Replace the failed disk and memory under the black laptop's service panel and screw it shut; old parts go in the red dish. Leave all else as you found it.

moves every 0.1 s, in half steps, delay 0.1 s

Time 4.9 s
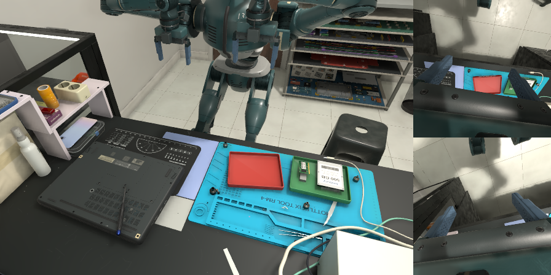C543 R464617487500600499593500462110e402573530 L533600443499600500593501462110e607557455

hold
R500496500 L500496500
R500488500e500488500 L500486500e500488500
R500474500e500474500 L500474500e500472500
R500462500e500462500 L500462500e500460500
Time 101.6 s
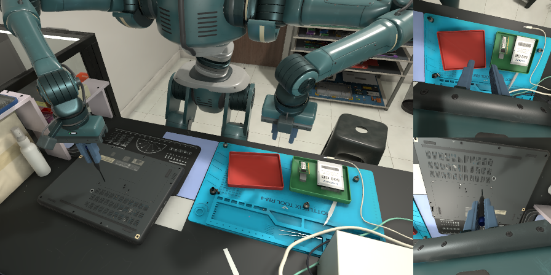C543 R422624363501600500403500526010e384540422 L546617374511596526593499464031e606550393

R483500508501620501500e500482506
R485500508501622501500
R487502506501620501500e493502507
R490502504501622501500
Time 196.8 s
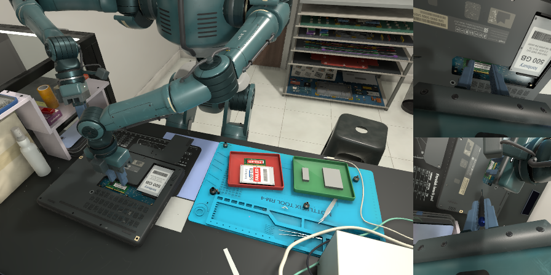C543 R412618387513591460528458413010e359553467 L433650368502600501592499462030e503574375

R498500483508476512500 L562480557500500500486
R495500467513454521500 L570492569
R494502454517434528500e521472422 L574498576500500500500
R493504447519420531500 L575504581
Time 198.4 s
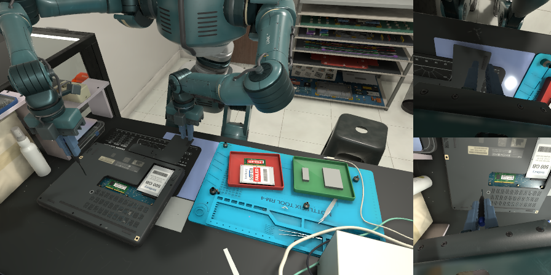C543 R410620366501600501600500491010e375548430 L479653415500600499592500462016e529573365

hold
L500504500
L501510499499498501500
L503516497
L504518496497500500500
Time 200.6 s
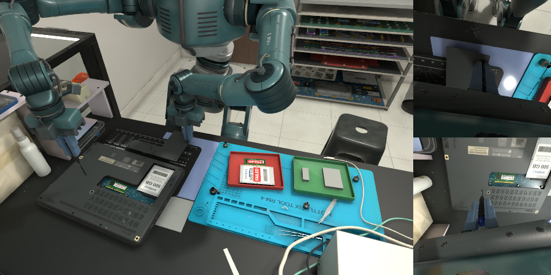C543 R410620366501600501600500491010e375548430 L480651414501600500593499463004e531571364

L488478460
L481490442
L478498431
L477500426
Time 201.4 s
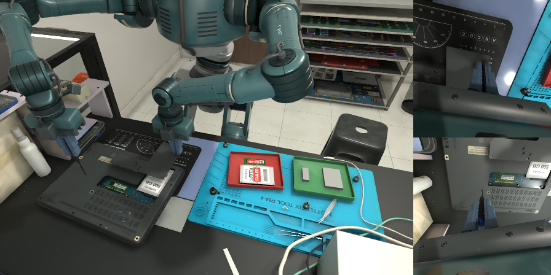C543 R410620366501600501600500491010e375548430 L473647390502600502593499463004e537565362

L478502431
L483504445
L489506464
L494506481
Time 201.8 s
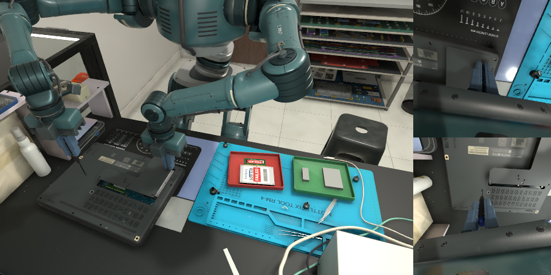C543 R410620366501600501600500491010e375548430 L468647376502600503593499463004e537565363

L497506494
L500504500
hold
hold
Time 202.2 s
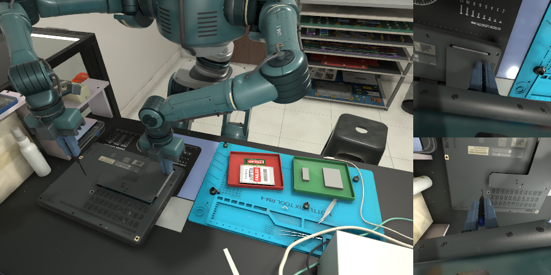C543 R410620366501600501600500491010e375548430 L468648374502600502593499463004e536566363

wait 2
L500502500
L500506500
L503508500
L503508500
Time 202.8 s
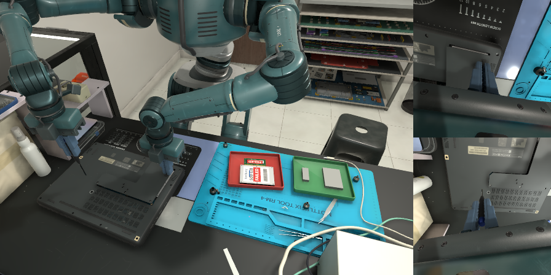C543 R410620366501600501600500491010e375548430 L468649374502600502593499463004e536566363

hold
hold
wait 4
L500498497
L500498500
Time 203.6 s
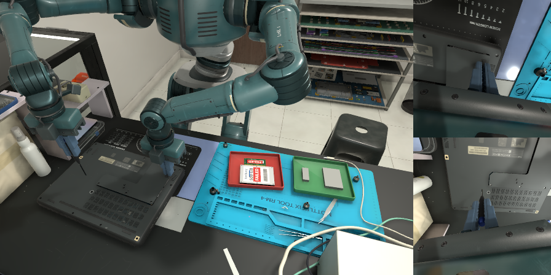C543 R410620366501600501600500491010e375548430 L468650374502600502593499463004e536567363

L499500501
L499502501499502499500
hold
L500500500500500500500
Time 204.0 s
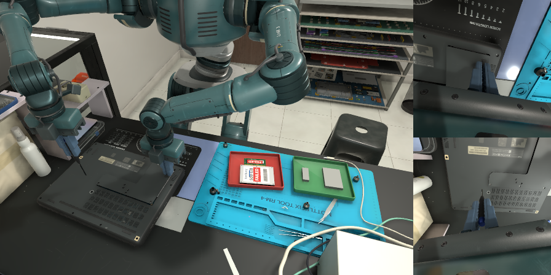C543 R410620366501600501600500491010e375548430 L468650374503600502592498462004e535567363

hold
hold
hold
L500504500
L500508500
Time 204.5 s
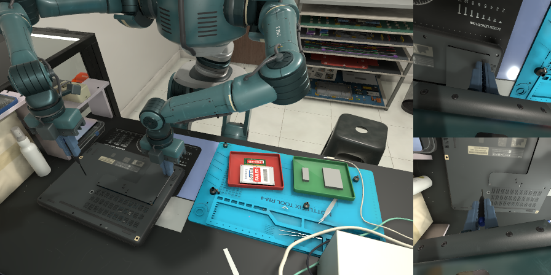C543 R410620366501600501600500491010e375548430 L468650374502600502593499462004e536567363

L500510500
L500508500
hold
hold
hold
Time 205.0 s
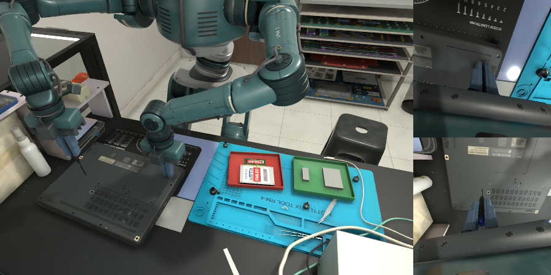C543 R410620366501600501600500491010e375548430 L468651374502600502593499462004e536568363

L501504501500500500510
hold
hold
hold
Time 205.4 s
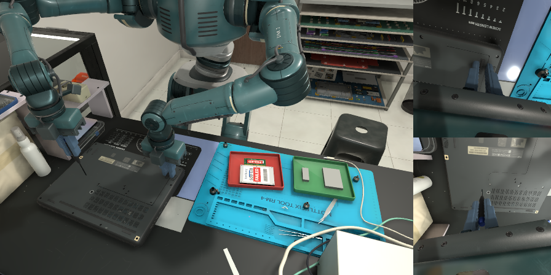C543 R410620366500600501600500491010e375548430 L468652374502600501593499462014e536568363

L499502501
L499500501
L497498500
L493494498
L484490491
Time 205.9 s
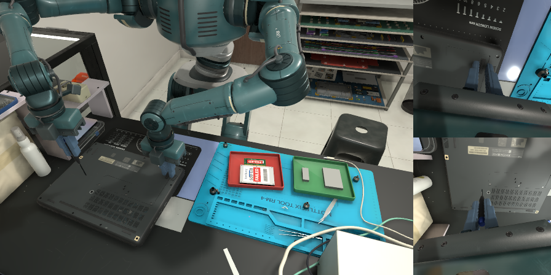C543 R410620366501600501600500491010e375548430 L467651374502600502593499462014e535568363

L471490483
L459494478
L449496473
L448500472
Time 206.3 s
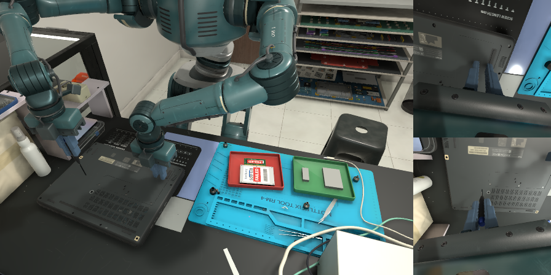C543 R410620366500600501600500491010e375548430 L461650370502600502593499462014e531568363

L449506473
L459510478500500500486
L470514484
L484518491
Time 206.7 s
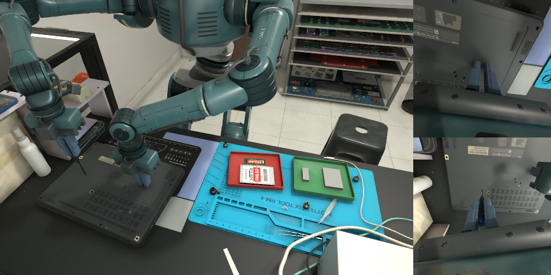C543 R410620366501600501600500491010e375548430 L451651364503600502593498462000e520571367

L495520497
L499524499
L499532499
L499538499
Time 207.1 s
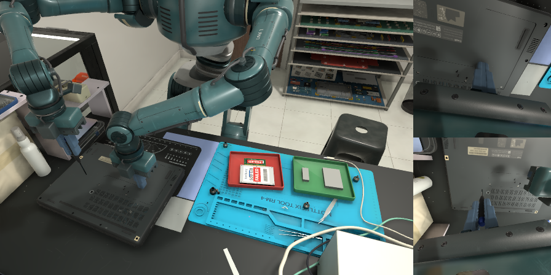C543 R410619366500600500600500491010e375548430 L450652364502600502593498462000e519571367

L500542497500500500500
hold
hold
L500532497
L501520499
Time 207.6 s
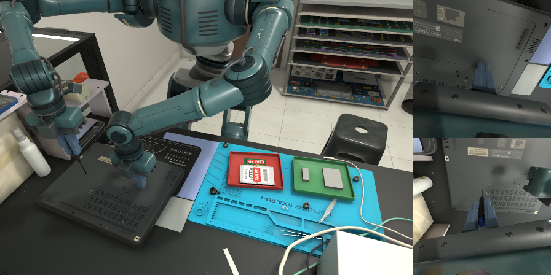C543 R410620366500600500600500491010e375548430 L450652364503600501593498462000e518571367

R499502496501498501500 L501498499
R503504497501494501500 L508474500
R514512498500480500500 L528452504e531460483
R524520497500466500500 L553446509
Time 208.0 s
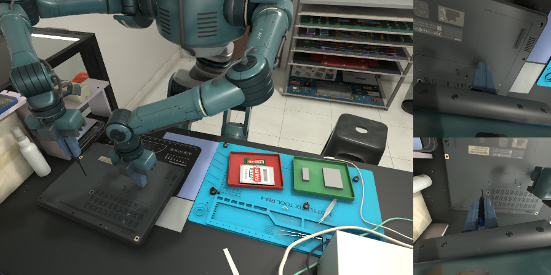C543 R411621365500600501600500497010e376549429 L452647364502600502593498462000e522567365

R529528496500460500500 L580456512
R527530494500464500500 L601462514500500500528
R516522497500478500500 L611466516
R506512500 L614466516
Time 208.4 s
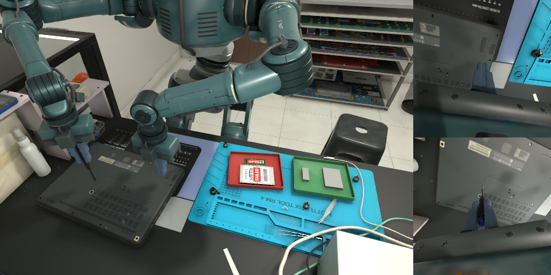C543 R416626364499600501598500521010e378552426 L472638367502600501593499462007e542559362

R500506500 L615468518
L614468516
R500500500 L614468516
L614468516
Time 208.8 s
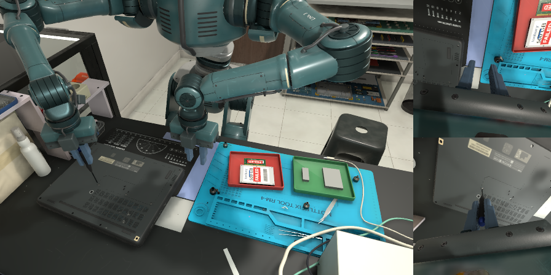C543 R416627365499600501598500522010e378552426 L496631371502600501593499462028e567554365

L611468516
L601472514e599484554
L577480512
L552486507
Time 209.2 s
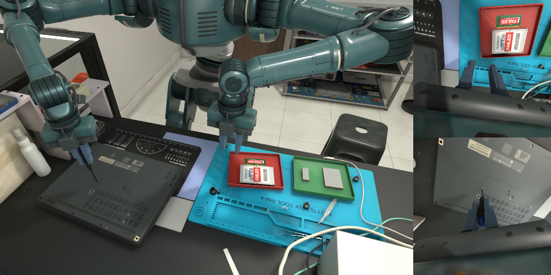C543 R416627365499600501598500522010e378552426 L516625374502600501593499462028e588551376

R500502500 L525494504
L508498500
hold
hold
R500500500499500499500
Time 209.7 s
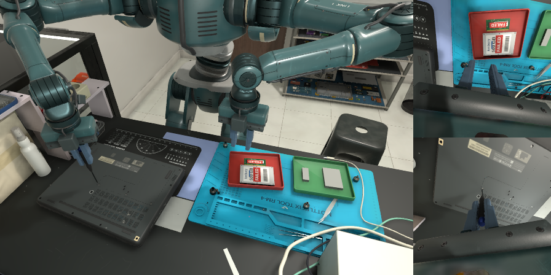C543 R416627365499600501598500522010e378552426 L520624374502600502593499462028e591551378

R501502499
R500508500
R500512500
R500514500
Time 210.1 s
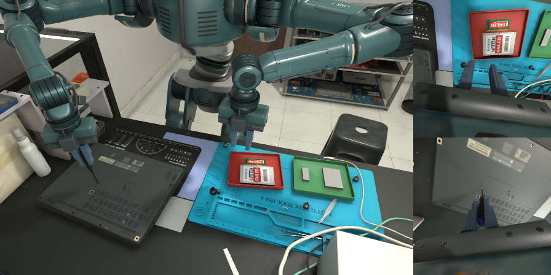C543 R417629365500600501598500522010e378553426 L520624374502600502593499462028e591551378

R500514500
R500512500
hold
hold
R499510501
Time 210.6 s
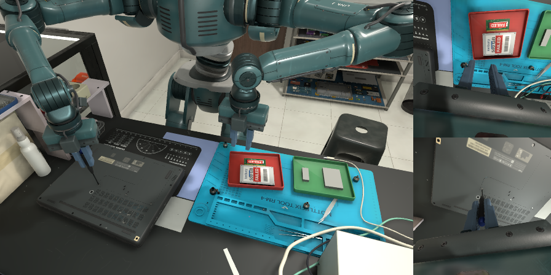C543 R417629364500600501598500522010e379553426 L520624374502600502593499462028e591551378

R500510500499508499500
R500510500500548500500
R500510500500590500500e501496499
R500510500501614501500
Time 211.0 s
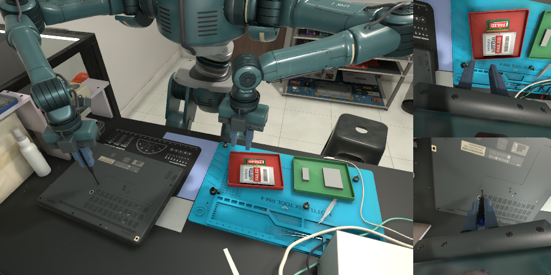C543 R417629365500600501600500499010e378553426 L520624374502600502593499462028e591551378

R500510500501620501500
R500510500500618500500
R500510500500618500500
R500510500500620500500e501496499
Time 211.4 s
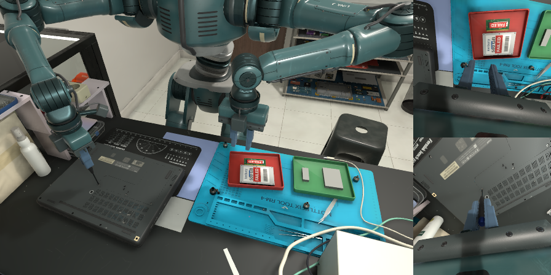C543 R417629365500600501565501424010e379552425 L520624374502600502593499462028e591551378

R500510500500620503500e503494497
R500510500500620503500e503494497
R500510500501618501500e503496497
R500510500500620500500
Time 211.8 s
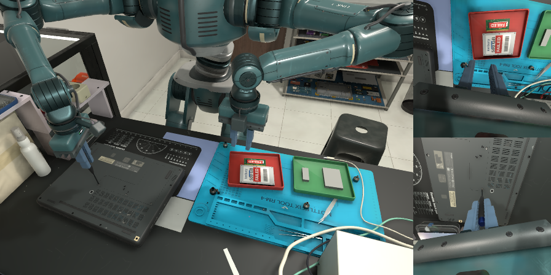C543 R417629365500600501473501404010e379550425 L520624374502600502593499462028e591552378

R500510500500618503500
R500510500500618503500
R499510499501618501500
R499510499500620500500e503494497
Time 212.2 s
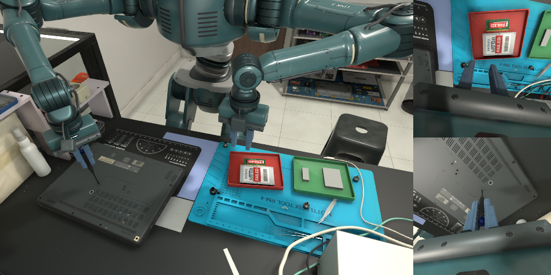C543 R417629365500600501410501457010e380549425 L520624374502600502593499462028e591552378

R500510500500620503500e504492496
R500510500500620503500e504492496
R497510500501620501500e503496497
R497510500501618501500e503496497
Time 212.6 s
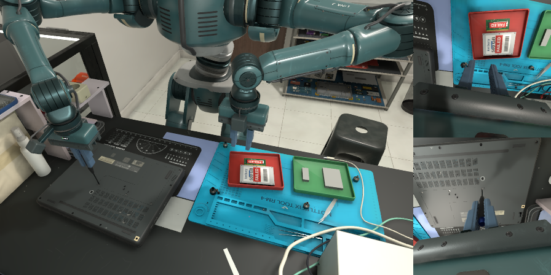C543 R417629365500600501405500531010e380547424 L520624374502600502593499462028e591552378

R499510501500620503500e504494496
R499510501500618503500e503488500
R500510500501618501500
R500510500501618501500
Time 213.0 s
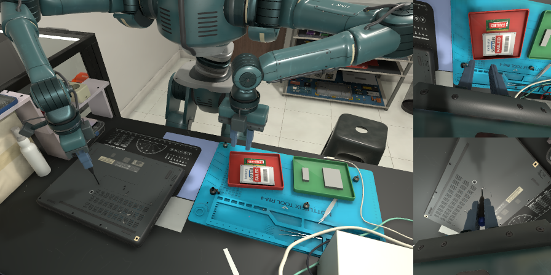C543 R417629364501600501473500596010e381545424 L520624374502600502593499462028e591552378

R500510500501620501500
R499510501501620501500
R499510501501610501500
R499510501501572501500
